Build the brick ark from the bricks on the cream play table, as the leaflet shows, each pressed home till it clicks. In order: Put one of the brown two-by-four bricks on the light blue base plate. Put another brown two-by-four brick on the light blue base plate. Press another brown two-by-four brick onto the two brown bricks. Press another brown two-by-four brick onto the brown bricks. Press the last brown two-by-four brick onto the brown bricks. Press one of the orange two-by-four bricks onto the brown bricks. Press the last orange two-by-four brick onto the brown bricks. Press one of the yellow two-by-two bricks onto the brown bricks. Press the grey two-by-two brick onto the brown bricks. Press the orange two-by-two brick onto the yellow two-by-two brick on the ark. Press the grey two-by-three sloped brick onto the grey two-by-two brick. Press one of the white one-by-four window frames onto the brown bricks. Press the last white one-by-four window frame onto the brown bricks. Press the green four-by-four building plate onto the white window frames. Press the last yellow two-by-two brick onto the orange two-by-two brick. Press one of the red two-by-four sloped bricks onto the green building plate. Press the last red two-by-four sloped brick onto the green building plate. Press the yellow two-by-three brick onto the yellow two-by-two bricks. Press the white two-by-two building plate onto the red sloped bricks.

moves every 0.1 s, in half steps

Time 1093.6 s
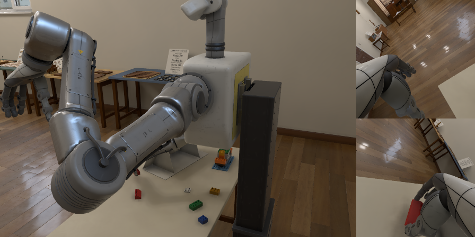C521 R431718621522597511463498593038t512511634i517585635m507548569r490545562e516647592 L404566431500600500592500460104t509510633i525388635m506387635r489387631e460571359

R503484501t502529495i503471493r499501498
Rt501528496i502472494
Rt502528496r500501499
R504498499500498500500t502529495
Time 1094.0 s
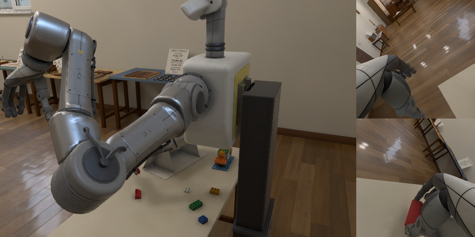C521 R431718622523597511463498593039t512511634i516584635m507548568r489546560e516647593 L404566431500600500592500460104t509510633i525388635m506387635r489387631e460571359

R515490489500492500500t502530495i503471493e521502512
R529484480498484501500t502530495
R543478471498474501500t502531495i503470493
R554478465500468500500t502531495
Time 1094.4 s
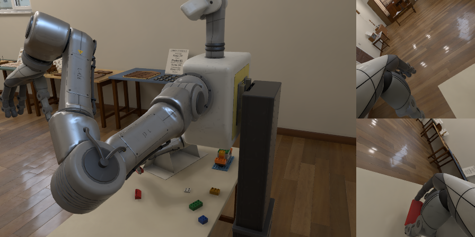C521 R438714617521597514450498586039t512511634i516585635m507548568r489546560e525649596 L404566431500600500592500460104t509510633i525388635m506387635r489387631e460571359

R560478465500464500500t502531495
R561480469500464500500t502531495e581494534
R561482473499464498500t502531495
R560482478497464499500t502531495i504470493
